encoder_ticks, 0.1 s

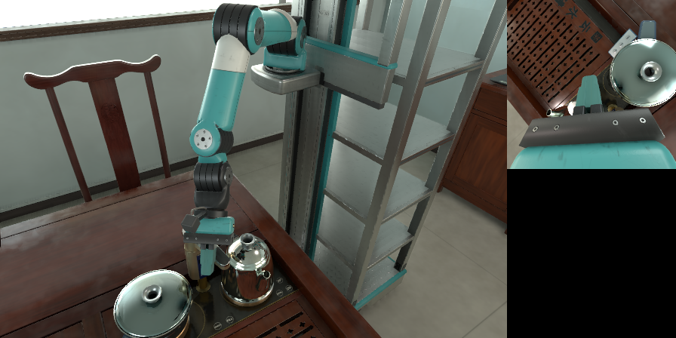R joints -34 70 81 -12 -11 164, 729 300 165, 40 51 -76, 79 -61 0, 0. Torso joints 838. Camera 900 713 714, -46 -68 -57, -83 56 1
1663,2849,2971,1912,1927,3910,0,838

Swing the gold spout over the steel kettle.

1642,2821,3054,1914,1875,3904,0,838
